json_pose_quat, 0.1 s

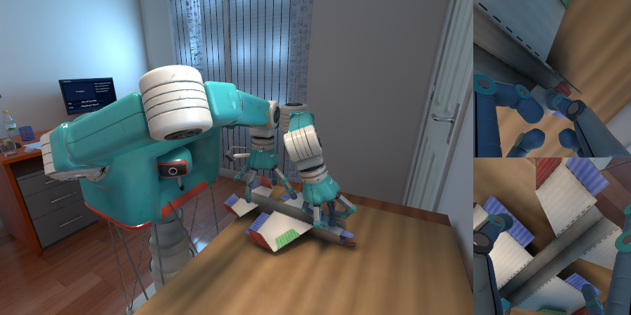R 367 36 899, 0 0 -100, 18 98 0, 108, tips 0 -60 123, 94 0 110, 0 61 123, -96 0 108. L 558 23 862, 36 11 -92, 12 98 16, 7, tips 0 0 122, 20 0 91, 0 -20 91, -19 0 91. Base. Camera 615 -522 1220, -48 81 -34, 87 50 -3
{"right": {"position": [0.367, 0.036, 0.899], "rotation": [0.002, -0.088, -0.996, 0.002], "gripper": 0.108, "thumb": [0.000, -0.060, 0.123], "index": [0.094, 0.000, 0.110], "middle": [0.000, 0.061, 0.123], "ring": [-0.096, 0.000, 0.108]}, "left": {"position": [0.558, 0.023, 0.862], "rotation": [0.181, 0.072, 0.978, 0.070], "gripper": 0.007, "thumb": [0.000, 0.000, 0.122], "index": [0.020, 0.000, 0.091], "middle": [0.000, -0.020, 0.091], "ring": [-0.019, 0.000, 0.091]}, "base": [0.000, 0.000, 0.000]}

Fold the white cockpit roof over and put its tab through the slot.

{"right": {"position": [0.369, 0.047, 0.892], "gripper": 0.093, "thumb": [0.000, -0.054, 0.123], "index": [0.097, 0.000, 0.108], "middle": [0.000, 0.049, 0.123]}, "left": {"position": [0.557, 0.023, 0.862], "rotation": [0.182, 0.073, 0.978, 0.070], "gripper": 0.006, "thumb": [0.000, 0.000, 0.123], "middle": [0.000, -0.020, 0.092]}}
